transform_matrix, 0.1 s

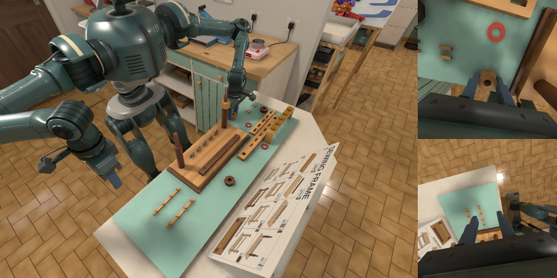R 372 -370 242, 0 0 -100, -100 1 0, 42. L 361 240 37, 1 0 -100, 0 -100 0, 36. Base. Camera 762 -433 712, -43 52 -74, 78 62 -2
right matrix: -0.006 -1.000 0.000 0.372 -1.000 0.006 0.000 -0.370 0.000 0.000 -1.000 0.242; gripper: 0.042
left matrix: 1.000 -0.003 0.006 0.361 -0.003 -1.000 0.001 0.240 0.006 -0.001 -1.000 0.037; gripper: 0.036
base: 0.000 0.000 0.000

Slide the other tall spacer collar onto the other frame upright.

right matrix: -0.007 -1.000 0.000 0.372 -1.000 0.007 0.000 -0.370 0.000 0.000 -1.000 0.242
left matrix: 1.000 -0.002 0.006 0.361 -0.002 -1.000 0.000 0.240 0.006 0.000 -1.000 0.041; gripper: 0.027
